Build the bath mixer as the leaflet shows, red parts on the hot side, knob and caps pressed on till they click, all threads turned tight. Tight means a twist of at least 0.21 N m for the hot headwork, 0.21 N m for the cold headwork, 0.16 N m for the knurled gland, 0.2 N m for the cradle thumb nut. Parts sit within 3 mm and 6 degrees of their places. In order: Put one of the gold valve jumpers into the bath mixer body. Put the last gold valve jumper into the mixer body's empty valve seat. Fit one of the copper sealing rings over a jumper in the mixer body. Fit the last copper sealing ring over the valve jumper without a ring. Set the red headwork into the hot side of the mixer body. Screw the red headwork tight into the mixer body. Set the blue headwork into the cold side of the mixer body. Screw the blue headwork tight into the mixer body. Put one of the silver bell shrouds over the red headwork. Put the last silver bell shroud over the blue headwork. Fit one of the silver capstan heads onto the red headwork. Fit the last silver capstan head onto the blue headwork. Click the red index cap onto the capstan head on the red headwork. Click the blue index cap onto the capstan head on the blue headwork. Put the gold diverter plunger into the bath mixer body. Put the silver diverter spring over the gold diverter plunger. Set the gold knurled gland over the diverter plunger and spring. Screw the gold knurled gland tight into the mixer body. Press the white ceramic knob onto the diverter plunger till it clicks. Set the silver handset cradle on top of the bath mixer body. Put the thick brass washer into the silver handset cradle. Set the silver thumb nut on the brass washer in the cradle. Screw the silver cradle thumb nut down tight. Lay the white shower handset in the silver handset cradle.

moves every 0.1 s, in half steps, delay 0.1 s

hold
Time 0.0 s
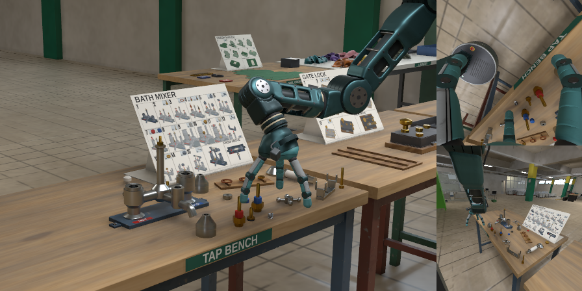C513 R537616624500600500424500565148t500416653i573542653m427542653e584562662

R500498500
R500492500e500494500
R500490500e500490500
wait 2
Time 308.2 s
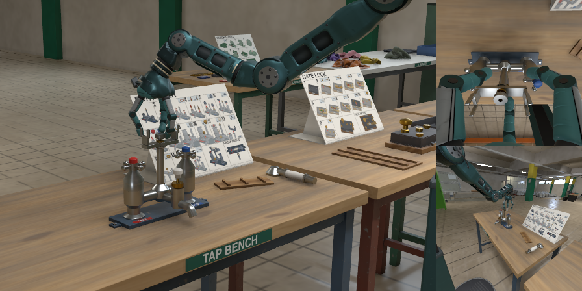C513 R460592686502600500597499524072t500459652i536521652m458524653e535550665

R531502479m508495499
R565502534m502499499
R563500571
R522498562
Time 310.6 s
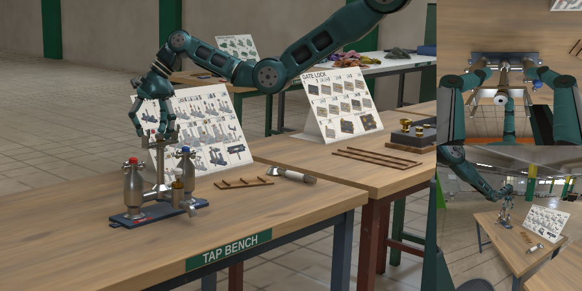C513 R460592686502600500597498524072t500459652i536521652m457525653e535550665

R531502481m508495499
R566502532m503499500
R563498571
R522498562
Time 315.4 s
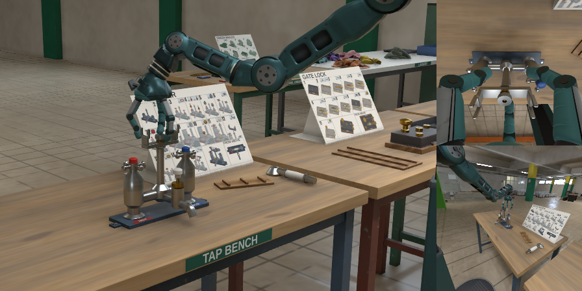C513 R458593683501600499597499525073t500459652i536521652m455526653e534549664

R553502507m504498500
R569500556m501499500
R547498575
R492498543
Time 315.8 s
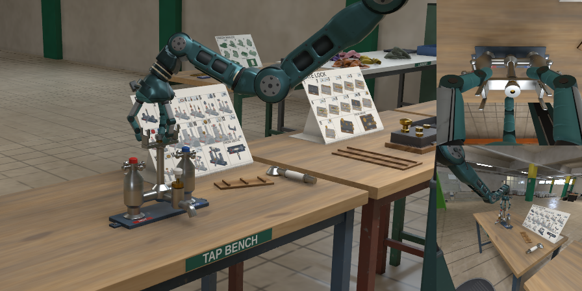C513 R463593681500600501597500524066t500459652i536521652m465520652e539555662

R441502489
R429502442
R449500420
R499500456m510494499
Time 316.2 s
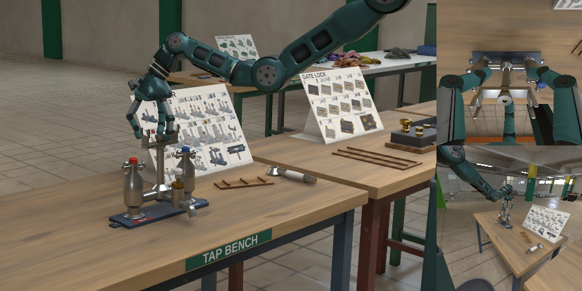C513 R458593683501600499597499525073t500459652i536521652m455526653e534549664

R553502507m503498500
R569500558
R547498575
R489498542
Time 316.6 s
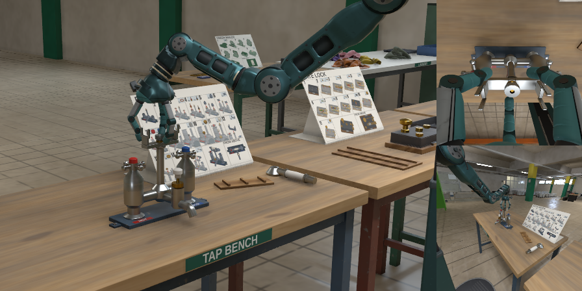C513 R463593681500600501597500524066t500459652i536521652m464521653e539555662

R439502490
R429502442
R449500420
R499500456m511494499
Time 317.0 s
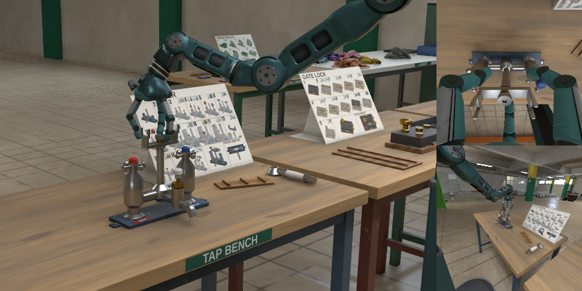C513 R458593683501600499597499525074t500459652i536521652m455526653e534549664

R553502507m504498499
R569500556
R547498573
R491498541m499500500
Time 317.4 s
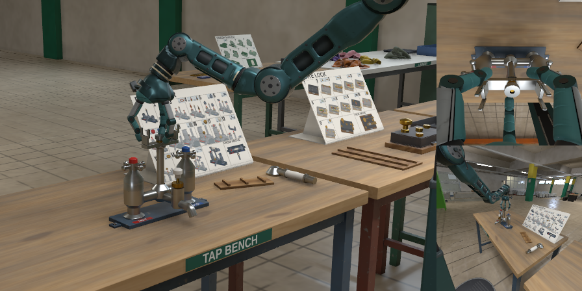C513 R463593681500600501597500524066t500459652i536521652m465520652e539555662

R441502489
R427502443
R447500421
R500502458m510494499
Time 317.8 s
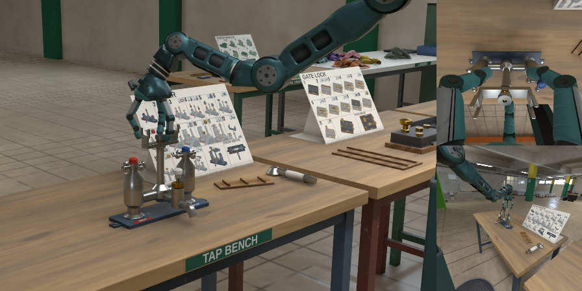C513 R458593683501600499597499525074t500459652i536521652m455526653e534549664

R554502509m504498500
R570500556m501499500
R549496572
R491498541
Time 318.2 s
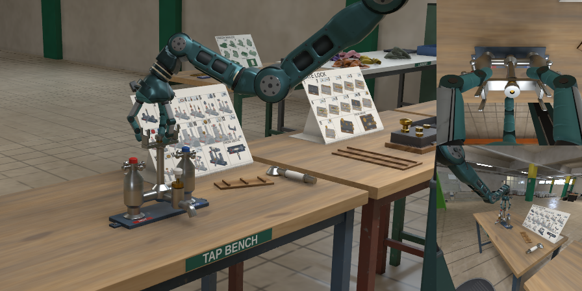C513 R463593681500600501597500524066t500459652i536521652m465520652e539555662

R439502490
R427502443
R449500422
R502502457m511494499
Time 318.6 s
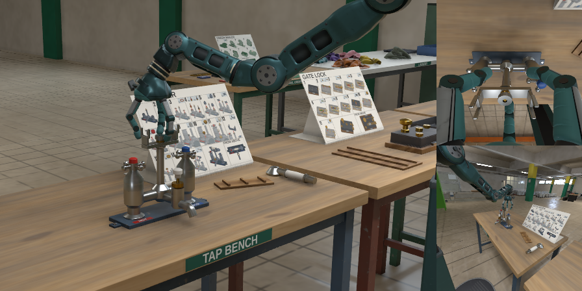C513 R458593683501600499597499525074t500459652i536521652m455526653e534549664

R553502507m504498500
R569500556
R547498573
R491498539m499500500
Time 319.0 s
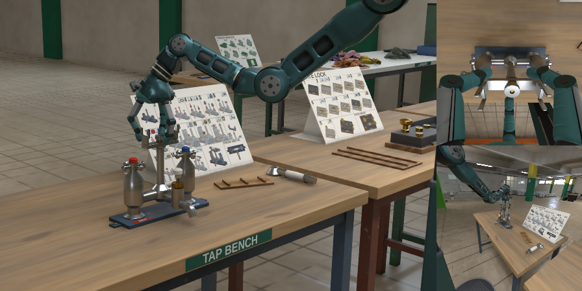C513 R463593681500600501597500524066t500459652i536521652m465520652e539555662

R439502490
R427502443
R449500422
R502500457m511494499
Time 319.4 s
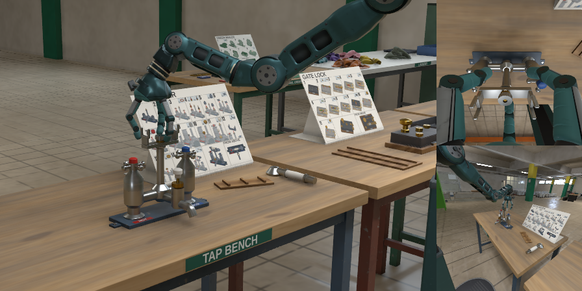C513 R458593683501600499597499525074t500459652i536521652m455526653e534549664

R554502509m504498500
R569500556
R547498573
R491498539
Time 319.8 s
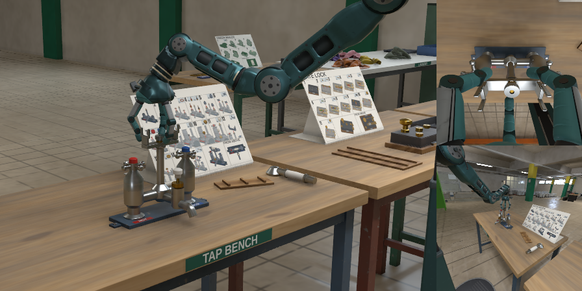C513 R463593681500600501597500524066t500459652i536521652m465520653e539555662

R441502489
R429502442m499500500
R448500423
R500502458m510494499
